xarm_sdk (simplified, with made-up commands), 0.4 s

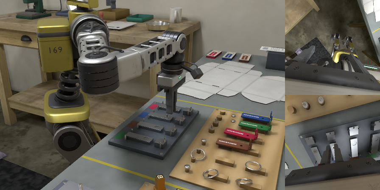R 260 -353 49, 0 0 -100, -68 -74 0, 13. L 179 214 303, 0 0 -100, 0 -100 0, 110. Base. Camera -52 -1162 457, 24 89 -39, 96 -26 0
right.set_servo_cartesian([259.8, -353.5, 48.9, -180.0, -0.3, -42.7])
right.set_gripper_position(98)
left.set_servo_cartesian([179.5, 214.3, 302.6, 180.0, 0.0, 0.0])
left.set_gripper_position(850)
base.move(0.0, 0.0, 0.0)

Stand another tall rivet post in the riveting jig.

right.set_servo_cartesian([334.6, -386.4, 60.6, -180.2, 0.2, -42.6])
right.set_gripper_position(121)
left.set_servo_cartesian([179.9, 214.2, 302.6, 180.0, 0.0, 0.0])
